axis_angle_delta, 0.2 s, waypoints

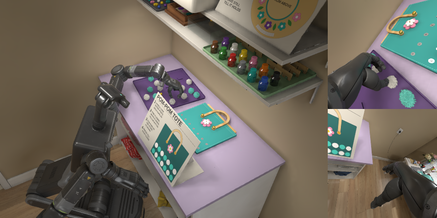R 320 -345 1044, 0 0 -100, 100 0 0, 96, tips 15 -12 123, 21 106 124, 4 106 125, -13 107 122, -28 104 102. L 471 441 873, 0 0 -100, -99 -12 0, 28, tips 15 -26 124, 23 -68 125, 6 -69 125, -10 -40 66, -21 -39 59. Base. Camera 514 -955 2060, -6 73 -68, 100 6 -3

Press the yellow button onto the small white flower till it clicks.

right position: 0.0 0.0 0.0; rotation: -0.98 -0.20 0.03 0.1
left position: -4.4 4.1 0.0; rotation: -0.81 0.53 0.24 0.1; gripper: 2.8; thumb: 0.0 0.0 0.0; index: 0.0 0.1 0.0; middle: 0.0 0.0 0.0; ring: 0.0 0.0 0.1; little: 0.0 0.0 0.0
base: 0.0 0.0 0.0
